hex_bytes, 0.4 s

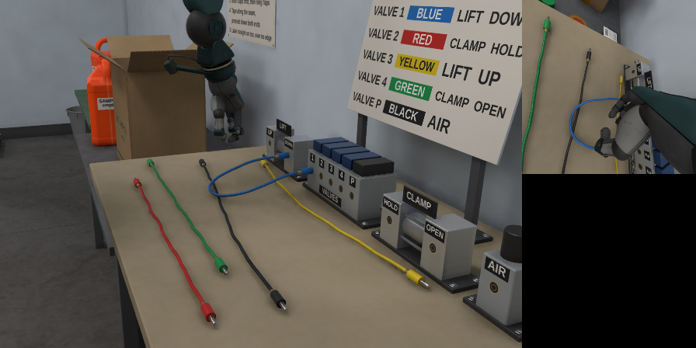R -66 298 1085, 4 91 -41, 37 36 85, 13, tips 17 28 106, 17 67 108, 6 43 74. Base. Camera 406, 0 32 95, 100 -1 0

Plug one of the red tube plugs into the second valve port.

B35681829604AC2C5ADEF800800800800800800800800800800800800
